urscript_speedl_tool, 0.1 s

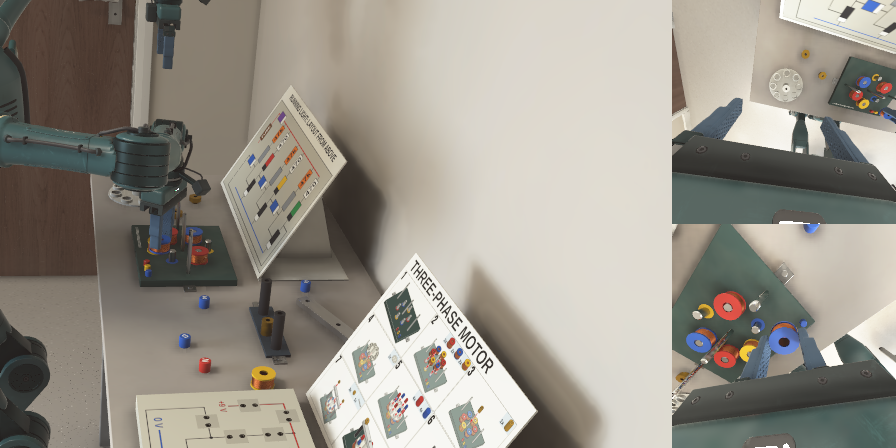R -236 810 1659, -1 100 -1, -27 -1 -96, 39. L -312 564 2076, 0 100 0, 27 0 -96, 110. Base. Camera 896, 5 41 91, 99 -13 0

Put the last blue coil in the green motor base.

speedl(in_tool([0.015, -0.134, -0.013, 0.01, 0.02, 0.21]), a=5) # right
rq_move(188) # right
speedl(in_tool([0.000, 0.000, 0.000, 0.00, 0.00, 0.00]), a=5) # left
rq_move(0) # left
set_base([0.000, 0.000, 0.00])
